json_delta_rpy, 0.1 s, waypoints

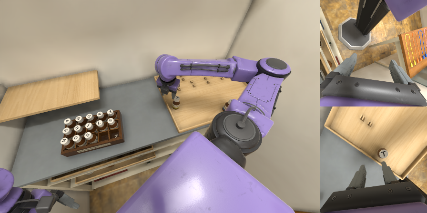R 378 -379 140, 8 -20 -98, -94 -34 0, 46. L 239 200 165, -50 0 -86, -54 77 32, 94. Base. Head -44 55. Camera 102 -50 643, 41 -40 -82, -69 -72 0

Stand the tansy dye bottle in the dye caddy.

{"right": {"position": {"x": -26.4, "y": -42.9, "z": -14.8}, "rotation": {"roll": 2.1, "pitch": 0.8, "yaw": -3.5}}, "left": {"position": {"x": 0.2, "y": -0.5, "z": -0.2}, "rotation": {"roll": -0.1, "pitch": -0.2, "yaw": -0.5}}, "base": {"forward": 0.0, "left": 0.1, "turn_left": 0.0}, "head": {"pan": 0.5, "tilt": 0.0}}
